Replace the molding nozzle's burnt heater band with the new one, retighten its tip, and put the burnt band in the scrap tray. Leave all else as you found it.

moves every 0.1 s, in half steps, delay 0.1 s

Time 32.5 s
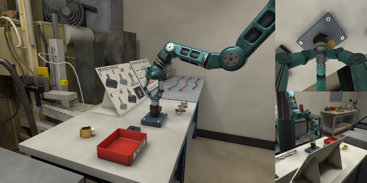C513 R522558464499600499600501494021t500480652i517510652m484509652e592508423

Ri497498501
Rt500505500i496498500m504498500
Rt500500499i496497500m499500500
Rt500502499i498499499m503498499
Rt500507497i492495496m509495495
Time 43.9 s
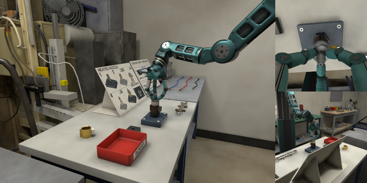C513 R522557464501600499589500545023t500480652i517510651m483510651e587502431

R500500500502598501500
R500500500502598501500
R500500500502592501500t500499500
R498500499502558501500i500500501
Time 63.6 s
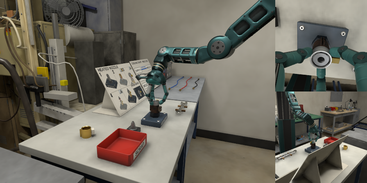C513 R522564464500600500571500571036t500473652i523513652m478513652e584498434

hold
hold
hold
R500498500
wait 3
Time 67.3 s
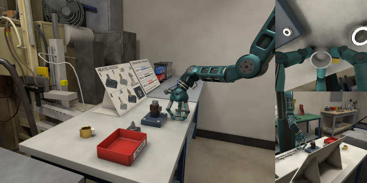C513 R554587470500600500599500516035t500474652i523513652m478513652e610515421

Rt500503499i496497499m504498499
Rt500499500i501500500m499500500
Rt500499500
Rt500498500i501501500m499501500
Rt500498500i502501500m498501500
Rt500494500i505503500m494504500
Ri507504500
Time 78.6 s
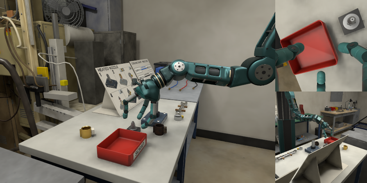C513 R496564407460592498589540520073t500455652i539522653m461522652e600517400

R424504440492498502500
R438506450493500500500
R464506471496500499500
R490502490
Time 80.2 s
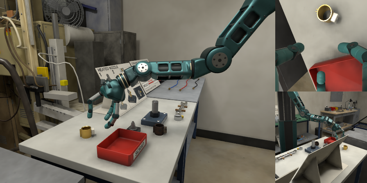C513 R462565410458591492589542518073t500455652i539522653m461522652e567508414

B546502504
B534502503
B520502501
hold
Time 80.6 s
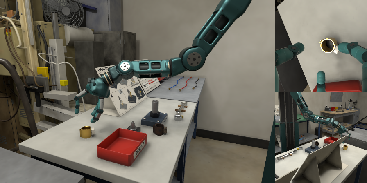C513 R447565423459591491589542519073t500455652i539522653m461522652e552508428

hold
hold
hold
hold
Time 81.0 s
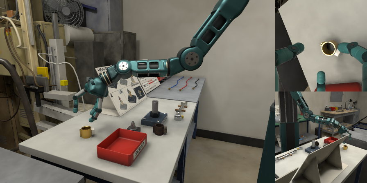C513 R447564423458591491589542519073t500455652i539522653m461522652e551508429

hold
hold
hold
hold
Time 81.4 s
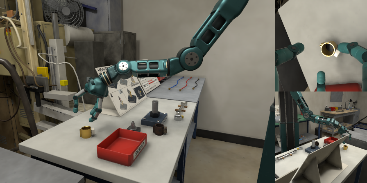C513 R446565424459591491589542519073t500455652i539522653m461522652e551508429

hold
R500504500 B500500500
R499516502e500514500
R499526502e500528500
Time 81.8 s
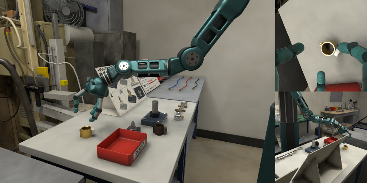C513 R447565424458591491589542519073t500455652i539522653m461522652e551508429

R500526500e500530500
R500514500e500518500
hold
hold
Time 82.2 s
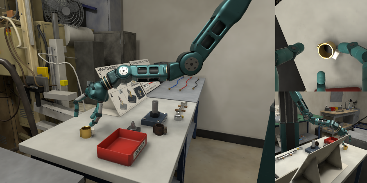C513 R447570424459591491589542519073t500455652i539522653m461522652e551513429

R500504500508488498500
R498508499514474497500
R496508499517468497500
R496506499517468497500
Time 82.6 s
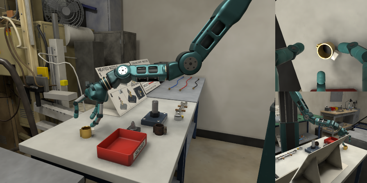C513 R447570424460591492587540529073t500455652i539522653m461522652e550512429

R496506499517468497500
R496506499516468499500
R497506501517468497500
R498510499515468496500
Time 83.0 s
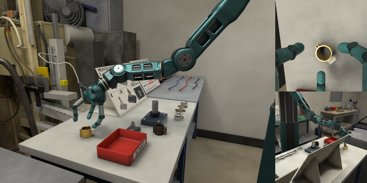C513 R446572423463593495578534553073t500455652i539522653m461522652e545509431

R498524499509476497500
R498536499507486497500
R499526502
R500508500500498500500
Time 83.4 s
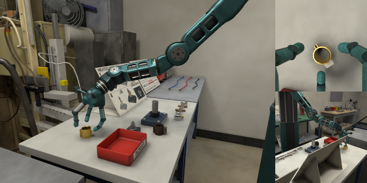C513 R445577423466594497567527569073t500455652i539522653m461522652e538503432

hold
hold
hold
hold
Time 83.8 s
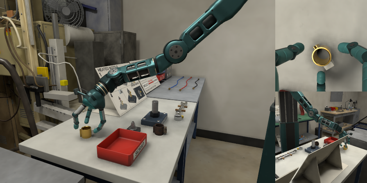C513 R445578423466594496567527569073t500455652i539522653m461522652e537502432

R500506500
R500516500e500514500
R500526500e503530499
R502530501e503534499
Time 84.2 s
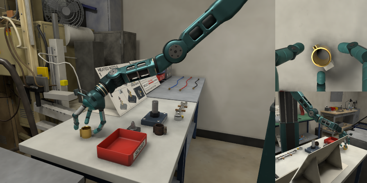C513 R445579423466594496567527569073t500455652i539522653m461522652e537502432

R499516502e500518500
R500504500
hold
hold
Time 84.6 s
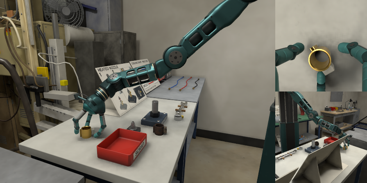C513 R445583423466594496567527569073t500455652i539522653m461522652e537507432

R500500500
Rt500501500i499499500m501500500
Rt500505500i496497500m504498500
hold
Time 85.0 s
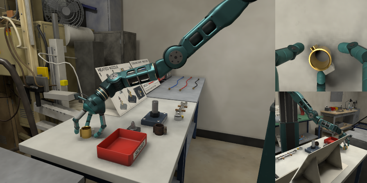C513 R445583423466594496567527569073t500455652i539522653m461522652e537507432

Rt500505500i495497500m504498500
Rt500505500i495497500m504498500
Rt500505500i495497500m504498500
Rt500505500i495497500m504498500
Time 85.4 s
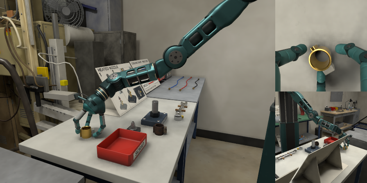C513 R445583423466594496567527569061t500462652i533519653m466520652e537507432

Rt500505500i495497500m504498500
Rt500505500i495497500m504498500
Rt500505500i495497500m504498500
Rt500505500i495497500m504498500
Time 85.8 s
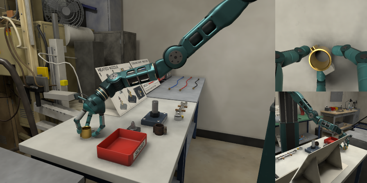C513 R445583423466594496567527569048t500468652i527516653m470517652e537507432

Rt500505500i495497500m504498500
Rt500499500i499500500m504498500
Rt500502499i497498498m502499499
Rt500507497i490494495m507496497
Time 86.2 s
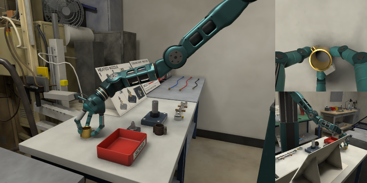C513 R445583423466594496567527569041t500472653i524514653m474515653e537507432

Rt500512496i485491493m513492494
Rt500513495i483490492m515491493
Ri482490492
R500492500m514492494e500492500
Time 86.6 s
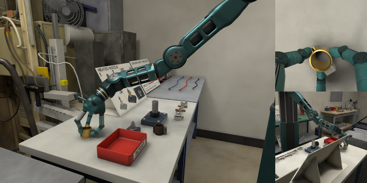C513 R445583423466594496567527569037t500474652i523513652m476514651e537507432

R500478500t500511496e500478500
R500462500e501466498
R500454500e503462499
R503460499e500460500
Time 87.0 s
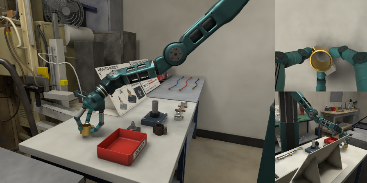C513 R445579423466594496567527569037t500474651i523513652m476514651e537503432

R503474499e498468499
R500490500e497486501
hold
hold
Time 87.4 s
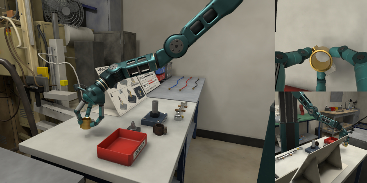C513 R446573423466594496567527569037t500474651i523513652m476514651e537497432

hold
Rm514493495
R500490500
R500472500m514493495
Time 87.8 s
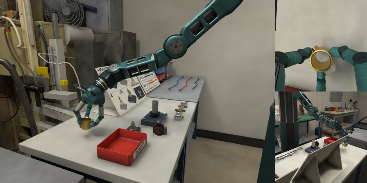C513 R445574423466594496567527569037t500474651i523513652m476514651e537497432

R502466501m514493494
R502480501m514494494
Rm514494494
Rm514494494
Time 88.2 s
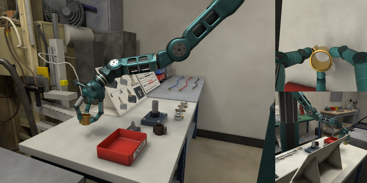C513 R445568423466594496567527569037t500474651i523513652m476514652e540500432

Rm514494494
R500498500m514494494 B497500500
Rm514494494 B487500500
Rm514494494 B473500500
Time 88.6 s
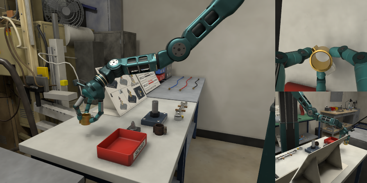C513 R445569423466594496567527569037t500474651i523513652m476514652e540500432

R506496495502500501500m515494494 B458500501
Rm515494494 B448500502
Rm515494494 B442500502
Ri482491492m515494494 B441500501
